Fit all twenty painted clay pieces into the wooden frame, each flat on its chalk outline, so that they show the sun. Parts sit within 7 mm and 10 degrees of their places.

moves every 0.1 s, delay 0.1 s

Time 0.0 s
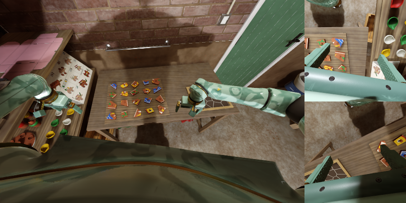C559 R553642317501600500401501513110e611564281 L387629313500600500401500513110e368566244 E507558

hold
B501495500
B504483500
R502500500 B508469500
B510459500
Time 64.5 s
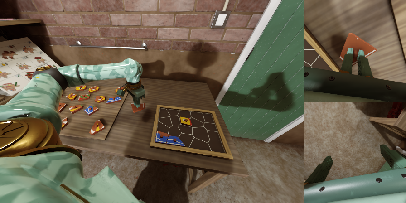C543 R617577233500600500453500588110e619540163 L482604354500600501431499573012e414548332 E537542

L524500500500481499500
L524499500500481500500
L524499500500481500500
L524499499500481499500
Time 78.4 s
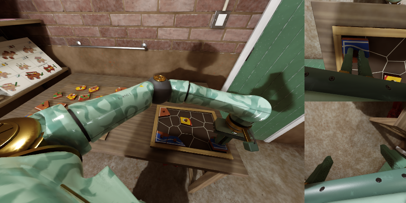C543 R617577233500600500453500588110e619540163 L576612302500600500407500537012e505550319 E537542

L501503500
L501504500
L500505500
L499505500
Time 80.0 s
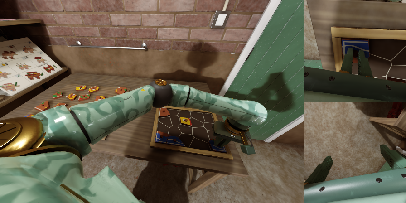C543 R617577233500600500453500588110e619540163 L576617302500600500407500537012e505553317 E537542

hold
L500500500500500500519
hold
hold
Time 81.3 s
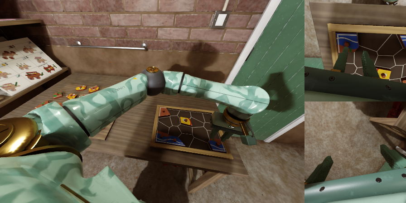C543 R617577233500600500453500588110e619540163 L565603305500600500407500536031e493543329 E537542

L446498515
L446500515499499501500
L445500515
L445500515500499501500e446501514
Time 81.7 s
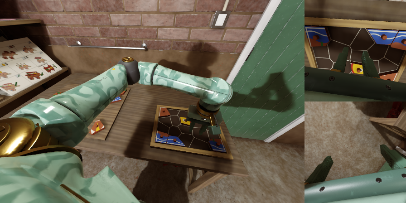C543 R617577233500600500453500588110e619540163 L543602312501600500406501535031e471542339 E537542

L445500515e445503510
L445500515
L445501515
L446500515500499501500
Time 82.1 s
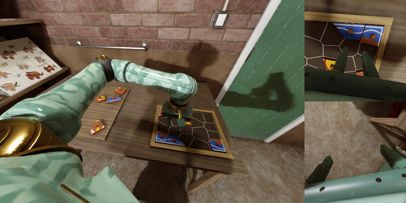C543 R617577233500600500453500588110e619540163 L519602319501600500406500535031e446542342 E537542

L445500515
L445500515
L446501515499499500500
L446501515
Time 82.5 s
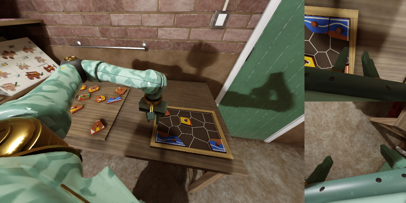C543 R617577233500600500453500588110e619540163 L496602326501600500406500534031e420543336 E537542

L445500515500499501500
L445500515
L446500515
L446500515
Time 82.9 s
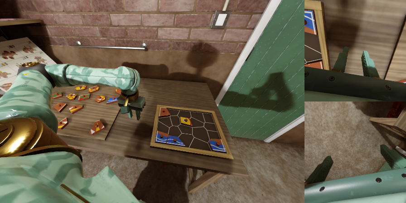C543 R617577233500600500453500588110e619540163 L473602333501600500405501533031e398543322 E537542

L445500515500499500500
L445500515
L446500515501499501500
L446500514
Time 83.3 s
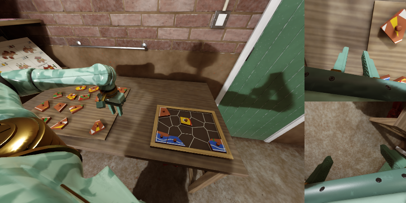C543 R617577233500600500453500588110e620540163 L450602340501600500405501532031e383541305 E537542

L446500514e481501465
L446500514500499500500e486504470
L446500515e489503474
L446500514e492502479
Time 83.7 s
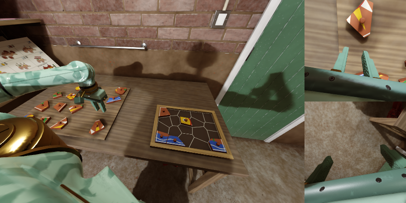C543 R617576233500600500453500588110e619540163 L427602346501600500405501531031e377542291 E537542

L446501514501499501500e494503482
L446500515e496503487
L446500514e498504493
L446500514500499501500e499504497
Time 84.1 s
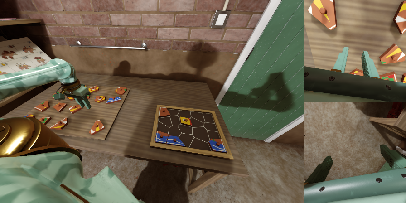C543 R617576233500600500453500588110e619539163 L403602353501600500405501530031e375543285 E537542

L446500514e500503500
L447500515e502504507
L447500515501499501500e503504510
L447501515e505505515
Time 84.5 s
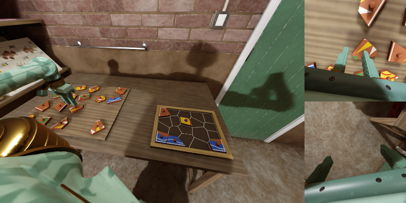C543 R617577233500600500453500588110e620540163 L380603359501600499404501529031e375545287 E537542

L447501515
L452502514
L458503513
L469505509501499502500
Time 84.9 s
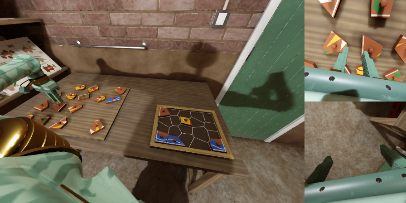C543 R617576232500600500453500588110e619539162 L358603365502600500404502528031e379545297 E537542

L482506506
L492504504
hold
hold
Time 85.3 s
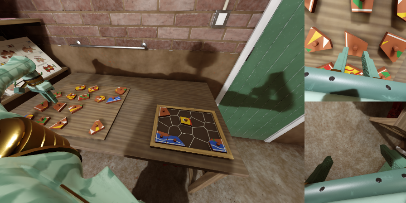C543 R617576232500600500453500588110e619539162 L351605367501600500404500528031e381545301 E537542

hold
L500507501
L500514503
L500517503
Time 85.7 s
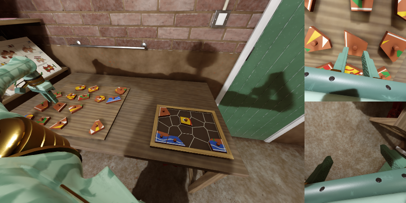C543 R617576232500600500453500588110e619539163 L351607368500600500404500528031e382546302 E537542

L500516501
L500513500
L500509500
L500505500
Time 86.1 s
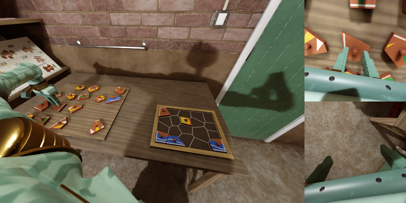C543 R617576232500600500453500588110e619539163 L351614368500600500404500528031e383546304 E537542

L500503500
hold
hold
L500499500500500500469
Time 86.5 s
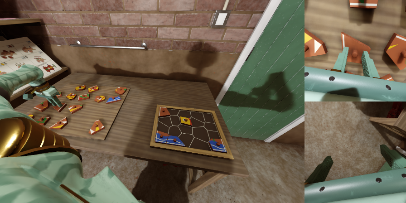C543 R617576232500600500453500588110e619539163 L352615368500600500404500528031e383546304 E537542

hold
hold
hold
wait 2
L500493499
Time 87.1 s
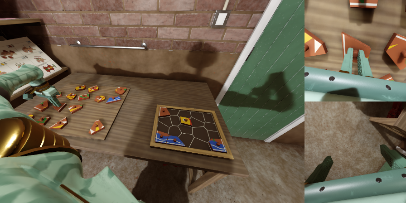C543 R617576232500600500453500588110e619539163 L352615368500600500404500528012e383546304 E537542

L501486499
L507481498500504500500
L514478497500509500500
L523480495500514499500
